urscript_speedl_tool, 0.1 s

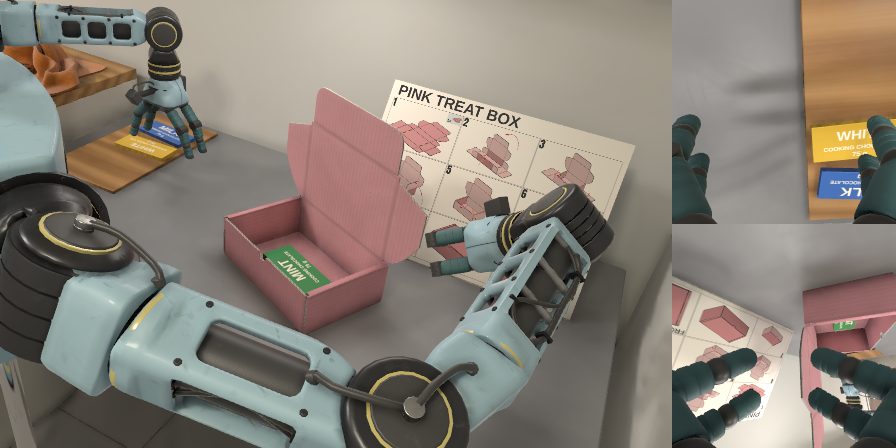R 220 463 677, -25 68 69, -94 0 -35, 37, tips 19 -26 111, 19 26 111, -19 27 111, -19 -26 110. L -275 558 1120, 1 100 -1, -85 1 53, 112, tips 19 74 126, 19 -75 126, -19 -75 126, -19 75 126. Base. Camera 633, 6 54 84, 99 -11 0

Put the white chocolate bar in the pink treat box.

speedl(in_tool([0.000, 0.000, 0.000, 0.00, 0.00, 0.00]), a=5) # right
rq_move(172) # right
set_thumb([0.000, 0.000, 0.000]) # right
set_index([0.000, 0.000, 0.000]) # right
set_middle([0.000, 0.000, 0.000]) # right
set_ring([0.000, 0.000, 0.000]) # right
speedl(in_tool([-0.088, 0.220, 0.030, 0.00, -0.01, -0.44]), a=5) # left
rq_move(0) # left
set_thumb([0.000, 0.000, 0.000]) # left
set_index([0.000, 0.000, 0.000]) # left
set_middle([0.000, 0.000, 0.000]) # left
set_ring([0.000, 0.000, 0.000]) # left
set_base([0.000, 0.000, 0.00])
